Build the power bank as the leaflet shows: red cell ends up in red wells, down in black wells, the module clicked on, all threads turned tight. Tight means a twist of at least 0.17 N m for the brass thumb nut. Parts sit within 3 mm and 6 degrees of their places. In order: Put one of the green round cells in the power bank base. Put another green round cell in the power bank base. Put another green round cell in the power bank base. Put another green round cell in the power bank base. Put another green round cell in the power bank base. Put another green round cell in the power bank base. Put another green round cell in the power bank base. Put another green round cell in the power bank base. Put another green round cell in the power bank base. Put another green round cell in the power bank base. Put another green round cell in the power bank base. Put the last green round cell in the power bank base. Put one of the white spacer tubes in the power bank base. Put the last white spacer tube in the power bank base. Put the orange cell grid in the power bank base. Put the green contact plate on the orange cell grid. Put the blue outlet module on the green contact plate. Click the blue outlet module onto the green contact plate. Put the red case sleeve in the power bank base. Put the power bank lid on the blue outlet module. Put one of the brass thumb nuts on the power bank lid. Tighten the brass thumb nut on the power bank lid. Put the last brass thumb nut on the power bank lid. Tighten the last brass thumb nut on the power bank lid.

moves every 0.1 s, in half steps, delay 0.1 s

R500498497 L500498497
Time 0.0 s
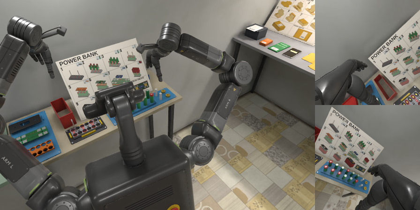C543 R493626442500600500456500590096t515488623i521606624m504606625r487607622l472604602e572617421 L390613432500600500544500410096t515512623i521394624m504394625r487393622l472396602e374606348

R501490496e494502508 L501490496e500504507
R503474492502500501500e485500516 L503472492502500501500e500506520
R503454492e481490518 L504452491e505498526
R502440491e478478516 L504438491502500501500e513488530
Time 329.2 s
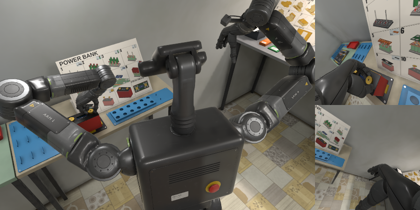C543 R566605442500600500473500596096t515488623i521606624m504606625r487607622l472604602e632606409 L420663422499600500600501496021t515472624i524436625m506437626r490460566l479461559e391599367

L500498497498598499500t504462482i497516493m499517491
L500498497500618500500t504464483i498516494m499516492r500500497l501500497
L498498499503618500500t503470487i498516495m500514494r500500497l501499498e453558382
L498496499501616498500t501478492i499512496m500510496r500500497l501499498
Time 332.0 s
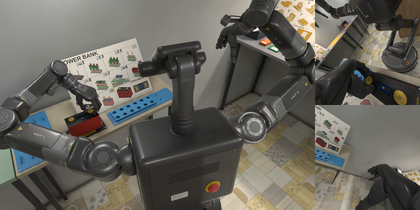C543 R565604442500600500473500596096t515488623i521606624m504606625r487607622l472604602e632606409 L420663422499600499400499490025t515474624i524434625m506435625r490457556l478458551e380617346

L500500500503384500500t500500501i500499500m500498500r500501502l500501501
L500498500503394500500m500498500r500503503l501503503
L500498500501400498500r500503503e502508444
L501498498501404498500m500499500r500502503
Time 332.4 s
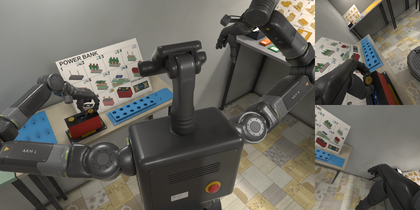C543 R565604442500600500473500596096t515488623i521606624m504606625r487607622l472604602e632606409 L420663422499600500435499424026t515474624i524433625m506433625r490459558l478460553e379620331

L501498498501406498500l500500502
L504498498500404500500t503501500
L503500500500402500500t503501499r500500501
L503500500500402500500r500499501l500500501
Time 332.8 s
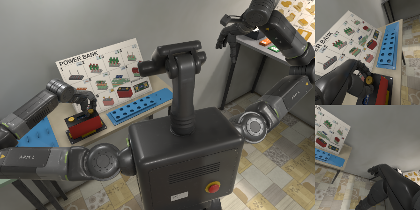C543 R565604442500600500473500596096t515488623i521606624m504606625r487607622l472604602e632606409 L420663422500600500495500400027t515474624i524433625m506432625r490460560l478461555e379619331

L500498500500396500500t501500500r500499503l501500502
L500498500500388500500t500501500i500499500r500500505l501500504
L500498500500382500500t500495500i500501500m500503500r500500504e529436614
L500498500499378502500t500488497i499505499m500506498r500500499l500500499
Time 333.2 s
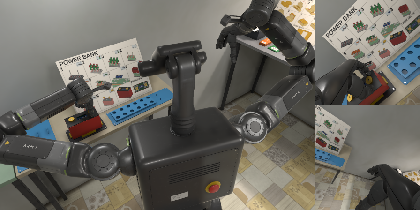C543 R565604442500600500473500596096t515488623i521606624m504606625r487607622l472604602e632606409 L420663422501600500561500421027t516475624i524432625m506432625r490460564l479461558e381611347

L500498500499376502500t501485497i499507499m500507498e550440620
L503498500499382502500t500504501i500498501m500497501r500500501l500500501e557436603
L500496500499420502500t501507502i501496501m500495502r500500502l500500502
L498496499499462502500t501508502i501495501m500494502e526470529
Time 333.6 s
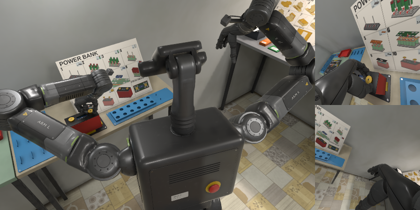C543 R566605442500600500473500596096t515488623i521606624m504606625r487607622l472604602e632606409 L421663422500600501599500489022t514471624i523434625m506435625r490460564l479461558e391600366

L498500496t500503500i500498500m500498500r500500501l500500501
hold
Li500501500
Lt500499500
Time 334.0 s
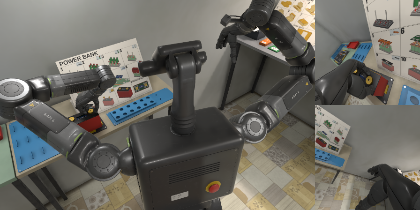C543 R565605442500600500473500596096t515488623i521606624m504606625r487607622l472604602e632606409 L420663422499600500600501497029t515475624i524432626m506431625r490460566l478461559e392598367

Lt500498500i500502500m500502500
Lt500495500i500506500m500505500
hold
Lt500496500m500505500
L500498497500506500500t500496499i500503499m500502499
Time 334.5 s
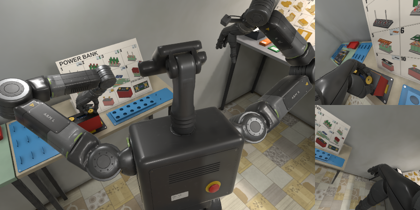C543 R565605442500600500473500596096t515488623i521606624m504606625r487607622l472604602e632606409 L420663422499600500600501497021t515472624i524436626m506436625r490460566l478461559e392598367

L500500497500542500500t501484495i499509497m499507497r500500498l501500498
L498500499498584499500t503474490i498514495m499511495r500500497
L500498497500612500500t502474490i498514495m499512495l501500497e450534397
L500498497500620500500t502472488i497515494m500513494r500500497
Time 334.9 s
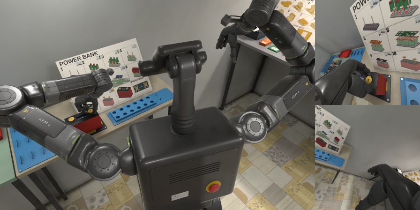C543 R566605442500600500473500596096t515488623i521606624m504606625r487607622l472604602e632606409 L420664422500600499592500461016t516469623i524438625m506437624r490460563l479461558e389601361

L500498497500618500500t502471487i497515494r500500497l500500498
L498498499500614500500t502473489i497514495l500500498
L498498499501608498500t502475490i498513495m500512495r500500497l500499498
L500498500501602498500t501477491i498512496m499511495l501499498e491546428
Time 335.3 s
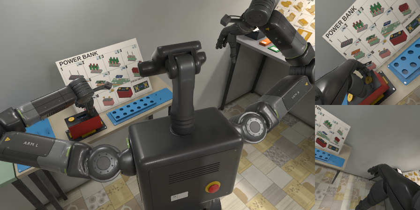C543 R565604442500600500473500596096t515488623i521606624m504606625r487607622l472604602e632606409 L420664422499600499529500404016t516468624i524438625m506437624r491460560l479461555e379615335

L500498500501598498500t501480493i498510497m499509496r500499497l500499498
L501498498501596498500t500483494i499509497m499508497l500499498
L500498500500594500500t500485495i499508497m500507497r499499498
L500498500500596500500t500486495r499499499l500499498
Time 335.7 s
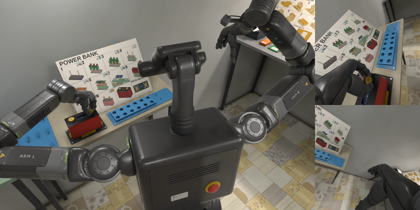C543 R565604442500600500473500596096t515488623i521606624m504606625r487607622l472604602e632606409 L420664422500600500464500407016t516469624i524438625m505437625r490459557l479459552e379620329

L500498500500600500500m501506497r499499499
L501498498500604500500t500481493i498509497m500508496r500499499e499498554
L503498500500612500500t501476491i498512496m500511495r500498499
L503498500500618500500t502473490i498514496m499512495
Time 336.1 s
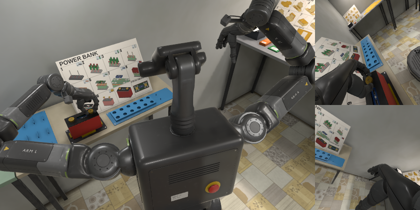C543 R565605442500600500473500596096t515488623i521606624m504606625r487607622l472604602e632607410 L420664422499600500412499452016t515469623i523438625m506437624r490458556l478458551e379619339

L503498500500620500500t502473489m500513495
L503498500500622500500t502472488i498515495
L504498498500622500500t501474490i498513495e532482604
L504498498500608500500t501483495i498508498m499508497
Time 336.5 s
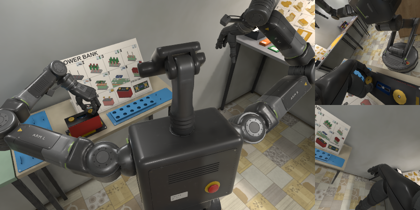C543 R565604442500600500473500596096t515488623i521606624m504606625r487607622l472604602e632607409 L420664422500600500405500532015t515469624i524439625m507438625r490457556l478458551e383617359

L502498497499568502500t500496499i499501500m499502499e523484552
L502498497t500500499i500499500m499499500
Lt499501500i500498500m500498500
L500498497500486503500i500498500m500497500
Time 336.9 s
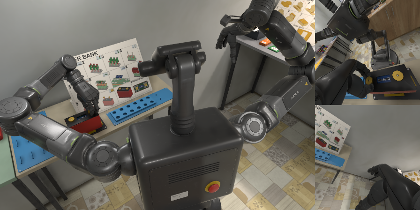C543 R565605442500600500473500596096t515488623i521606624m504606625r487607622l472604602e632606409 L420663422500600500419500558020t516472624i524438625m506437625r490457556l478458551e386615366

L500498497500444503500t499501500i500497500m500497500
L500498497502404501500t500501499i500497500m500497500e470506420
L500498497500382500500t500502499i500497500
L498498499501378498500t500501500e472512394
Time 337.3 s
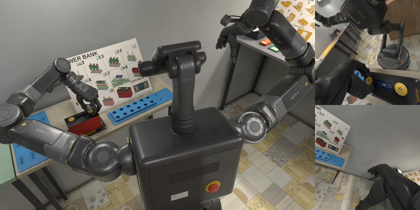C543 R565605442500600500473500596096t515488623i521606624m504606625r487607622l472604602e632607409 L421663422499600500400499509025t515473623i524434625m506434625r490457556l478458551e382616354

L498498499501378498500
L498498499503382500500
L501498498502390501500i500498500m500499500r500500503l500501501
L501498498502398501500e501508438
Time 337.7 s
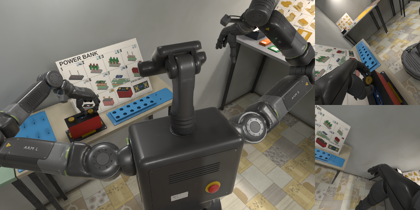C543 R565604442500600500473500596096t515488623i521606624m504606625r487607622l472604602e632606409 L420663422499600500425499434026t515474624i524434625m506433625r490457556l478459551e379620335

L501498498501404498500r500500503l501503503
L501498498501406498500r500503503l501501505
L500498500500406500500r500502503
L500498500500404500500r500501502l500500502
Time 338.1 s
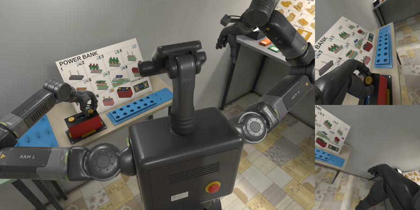C543 R565604442500600500473500596096t515488623i521606624m504606625r487607622l472604602e632606409 L420663422500600499480499402027t515474624i524432625m506432625r490459561l479461556e379620329

L502498501502404501500r500500502l500500502
L502498501502398501500r500500502
L500498500500392500500
L500498500500384500500r500500502l500500502
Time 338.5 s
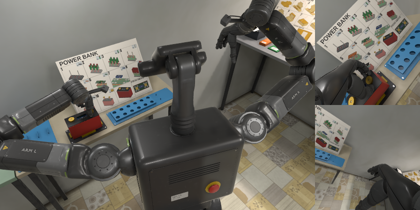C543 R565604442500600500473500596096t515488623i521606624m504606625r487607622l472604602e632606409 L420663422500600500547500411027t515474624i524432625m506432625r490459563l479461557e380615340

L500498500500380500500t500501500e537434620
L502498501500378500500r500500502
L500498500499378502500r500501501e557438613
L501500498499402502500r500501501e553442583
